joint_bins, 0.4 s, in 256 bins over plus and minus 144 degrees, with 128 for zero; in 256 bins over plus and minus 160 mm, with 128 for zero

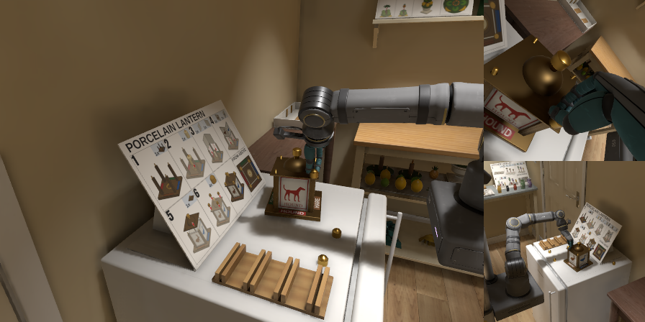R joints 101 -61 100 85 23 82 90, 471 136 131, 0 0 -100, 6 -100 0, 0, tips 22 38 100, 16 49 104, 3 52 104. Torso joints 541. Base. Camera 343 825 459, 39 -83 -40, -91 -41 -3

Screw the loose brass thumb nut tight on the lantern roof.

128 128 128 128 128 128 128 57 122 99 140 129 147 135 128 139 131 128 128 128 128
